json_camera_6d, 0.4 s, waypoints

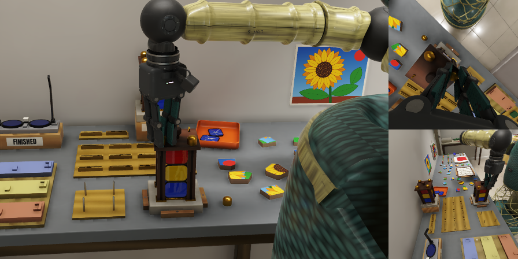R -66 9 1107, -4 92 39, -84 18 -51, 16. Base. Camera 1426, 3 -92 -40
{"arm": {"position": [-0.066, 0.009, 1.107], "rotation": [0.539, 0.349, -0.767, -0.842, 0.182, -0.508], "gripper": 0.016}, "base": [0.000, 0.000, 0.000]}

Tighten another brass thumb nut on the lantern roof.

{"arm": {"position": [-0.067, 0.009, 1.107], "rotation": [-0.270, 0.374, -0.887, -0.962, -0.136, 0.235], "gripper": 0.008}, "base": [0.000, 0.000, 0.000]}
